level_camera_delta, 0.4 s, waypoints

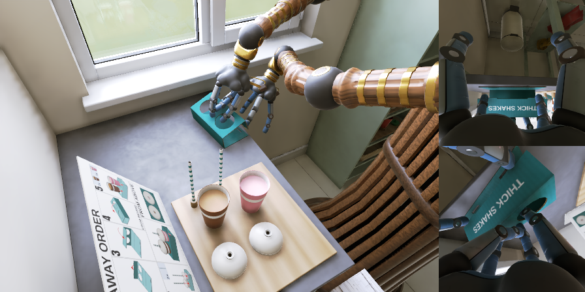R 10 654 777, -35 90 -26, -73 -43 -53, 0, tips 0 24 160, 32 5 189, -1 29 187, -32 4 189. L 115 746 857, -52 76 -38, 85 46 -25, 195, tips 0 110 179, 110 0 179, 1 -110 179, -109 1 179. Base. Camera 1585, 1 74 68, 100 -1 0

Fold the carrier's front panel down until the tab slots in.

R500506502497500504500t500501500i500500500m501491497r500499500 L494504496500500500499t500500500m500500500r499499499 B500500500
